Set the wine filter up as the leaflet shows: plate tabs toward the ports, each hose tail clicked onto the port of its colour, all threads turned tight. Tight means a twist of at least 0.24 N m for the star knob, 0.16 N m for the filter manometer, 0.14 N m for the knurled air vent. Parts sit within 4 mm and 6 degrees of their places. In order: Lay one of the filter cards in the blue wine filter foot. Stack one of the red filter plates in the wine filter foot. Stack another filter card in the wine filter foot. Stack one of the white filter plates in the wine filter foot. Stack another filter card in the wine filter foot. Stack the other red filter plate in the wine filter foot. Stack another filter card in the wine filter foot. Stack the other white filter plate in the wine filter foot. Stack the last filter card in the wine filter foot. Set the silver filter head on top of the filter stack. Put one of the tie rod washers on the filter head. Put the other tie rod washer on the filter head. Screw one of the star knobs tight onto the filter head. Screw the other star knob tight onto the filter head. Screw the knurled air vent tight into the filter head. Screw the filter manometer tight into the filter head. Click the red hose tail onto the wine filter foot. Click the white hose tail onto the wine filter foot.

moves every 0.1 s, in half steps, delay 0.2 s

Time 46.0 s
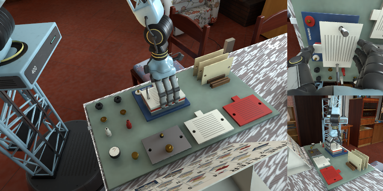C546 R506650401501600499538499408130t500422677i530575679m500575679r470575679e451481419

R500500500t500517502i500491501m500490501r500491501
Rt500499500i500500501m500500501r500500501
Ri500501500m500501500r500501500
R500500500500498500500m500501500r500501500
Rt500500501i500501500m500501500r500501500
R500496500i500501500m500501500r500501500
R500472500t500496500i500505500m500505500r500505500
R500444500500502500500t500493499i500507500m500507500r500507500
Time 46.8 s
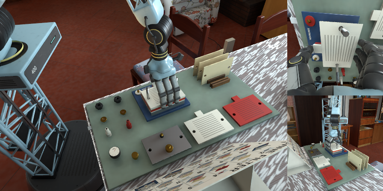C546 R506650401501600499539499408135t500419677i530577679m500577679r470577679e451481419

R497424499t500494499
R497422499t500497500
R500436500
R503456501t500501500
R502478499
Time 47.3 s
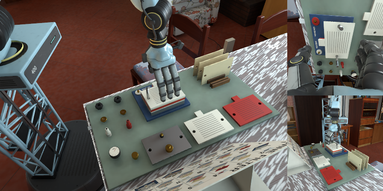C546 R505635401501600499538499407149t500412676i530584679m500584678r470584679e442473420

Ri500500499r500500499
hold
hold
Rr500501500
R508500507500488500500t500503500i500496500m500498500r500497500
R523500520500466500500t500507499i500493500m500494499r500493500
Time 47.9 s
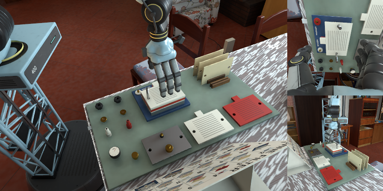C546 R505631401501600499538499408148t500414676i530584678m500584678r470584678e439470421

R538500532498444501500t500510499i500490500m500491499r500489500
R548498539498430501500t500510500i500490500m500490500r500489500
R554498542500422500500t500508500i500489500m500490500r500489500
R556498541501418502500t500506500i500489500m500489500r500489500
R555498544501418502500t500506500i500488500m500488500r500489500
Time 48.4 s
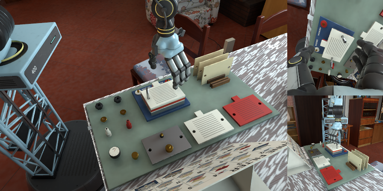C546 R513631408501600498572498430127t500424676i530573678m500574678r470572678e441472420

R555498544500420500500t500507500i500489500m500488500r500489500
R553498545502420499500t500508500i500489500m500489500r500489500
R554498542502420499500t500509500i500489500m500489500r500488500
R557498543503420501500t500509500i500488500m500489500r500488500
R555498544500420500500t500510500i500488500m500488500r500488500
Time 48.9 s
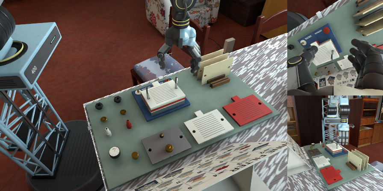C546 R527630419501600499600499496100t500433676i530556678m500557678r470556678e448477416

R555498544500420500500t500510500i500488500m500488500r500488500
R553498545500420500500t500510500i500488500m500488500r500488500
R555498544502420499500t500510500i500488500m500488500r500488500
R555500544502418499500t500510500i500488500m500488500r500488500
R555500544500418500500t500511500i500488500m500488500r500488500
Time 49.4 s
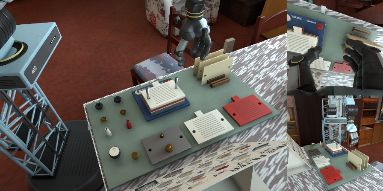C546 R542630430500600499578500562070t500446676i530538678m500540678r470538678e456485412

R555498544500420500500t500512500i500488500m500488500r500488500
R555498544502420499500t500512500i500488500m500488500r500488500
R554498542502420499500t500512500i500495500m500490500r500495500
R553500540502422499500t500512500i500495500m500495500r500495500
R549500540500426500500t500513500i500497500m500496500
